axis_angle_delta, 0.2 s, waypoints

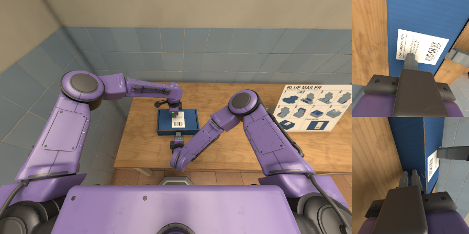R 406 -16 44, 82 1 -57, 57 2 82, 12. L 521 11 89, 1 0 -100, -100 -2 -1, 0. Base. Head 0 57. Camera 119 0 699, 54 0 -84, 0 -100 0

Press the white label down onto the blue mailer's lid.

right position: 0.1 0.0 0.0; rotation: -0.25 0.83 0.50 0.1; gripper: 1.2
left position: -4.8 -0.1 -0.4; rotation: 0.10 0.99 -0.05 0.6
base: 0.0 0.0 0.0
